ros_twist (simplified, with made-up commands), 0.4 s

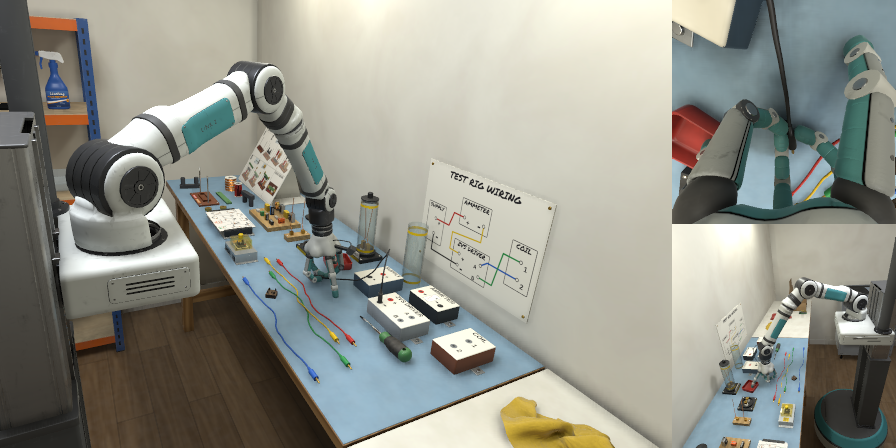R 613 265 6, 9 -4 -100, -88 46 -9, 6, tips 0 -5 131, 95 -31 142, 13 15 132, -7 4 132, -98 -32 140. Base. Camera 2 -814 665, 47 80 -36, 87 -48 7

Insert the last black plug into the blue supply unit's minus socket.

twist: {linear: {x: 0.000, y: 0.000, z: 0.043}, angular: {x: 0.00, y: 0.00, z: 0.00}}
gripper: {position: 0.000}
thumb: {thumb_x: 0.000, thumb_y: 0.000, thumb_z: 0.000}
index: {index_x: -0.003, index_y: 0.001, index_z: 0.001}
middle: {middle_x: 0.000, middle_y: 0.000, middle_z: 0.000}
ring: {ring_x: 0.000, ring_y: 0.000, ring_z: 0.000}
little: {little_x: 0.006, little_y: 0.002, little_z: 0.003}
cmd_vel: {linear: {x: 0.000, y: 0.000}, angular: {z: 0.000}}
